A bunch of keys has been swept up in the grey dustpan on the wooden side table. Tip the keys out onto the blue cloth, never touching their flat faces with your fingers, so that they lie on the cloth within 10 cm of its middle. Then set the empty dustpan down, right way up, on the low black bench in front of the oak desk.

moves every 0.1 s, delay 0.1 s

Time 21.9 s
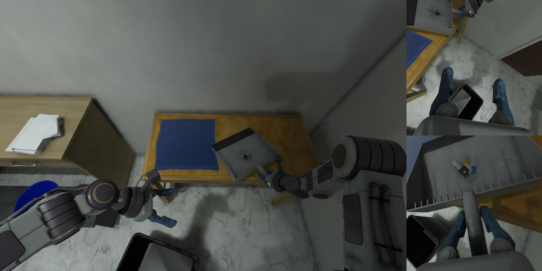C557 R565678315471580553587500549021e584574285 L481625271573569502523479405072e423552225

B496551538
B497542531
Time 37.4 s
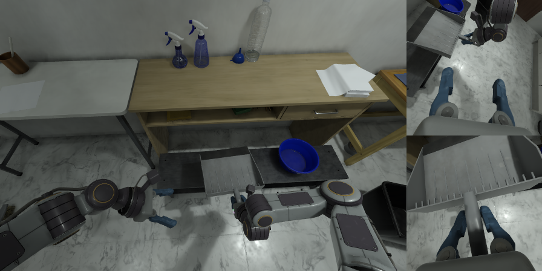C557 R536679289490578561599500517021e591617275 L481625271573569502523479405072e419552221

R501542505501503500500e488480515
R502551507501504501500e474490515
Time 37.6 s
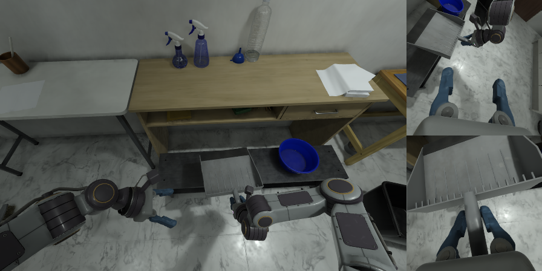C557 R535683289491578561599500516021e591615277 L481625271573569502523479405072e419552222

R503557509501504500500e469505510
R502559511501504500500e466517504
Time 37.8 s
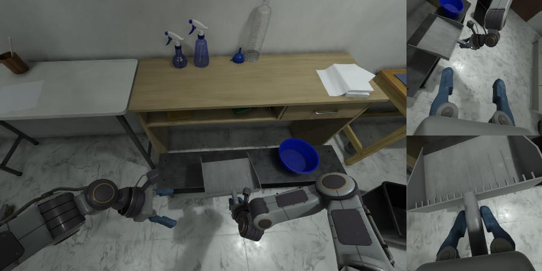C557 R535692290492579561599500513021e588612279 L481625271573569502523479405072e419552221

R500558516501504500500e466524498
R499556523
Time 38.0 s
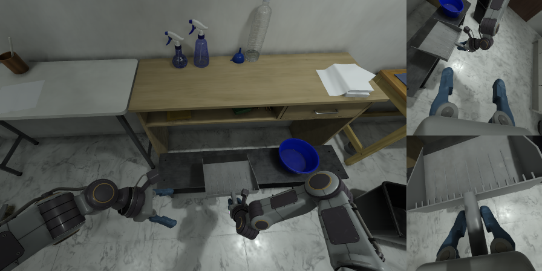C557 R536702292494579561599499511021e582615280 L481625271573569502523479405072e419552221

R498549533502502501500
R497543542
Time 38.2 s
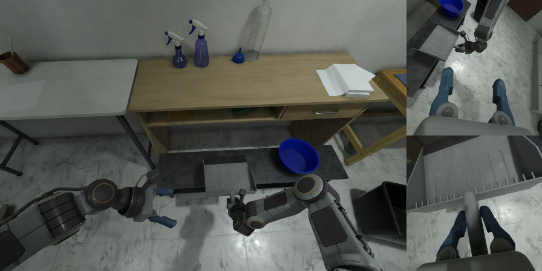C557 R536712295495579561600499509021e577619279 L481625271573569502523479405072e419552222

R497538548 L500500501
R497536548
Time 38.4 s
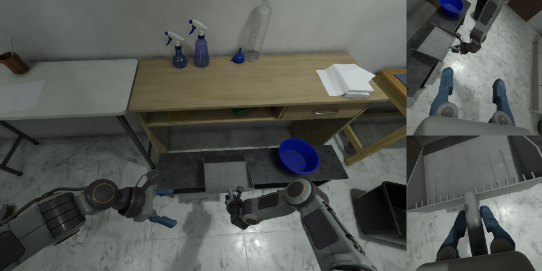C557 R535722304495579561600500508021e570626276 L481625271573569502523479405072e419552222

R498534538
R498531526
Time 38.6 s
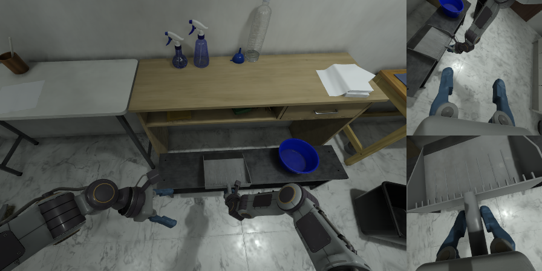C557 R535727310495579561600500508021e567628275 L481625271573569502523479405072e419552222

R499525514
R500517506
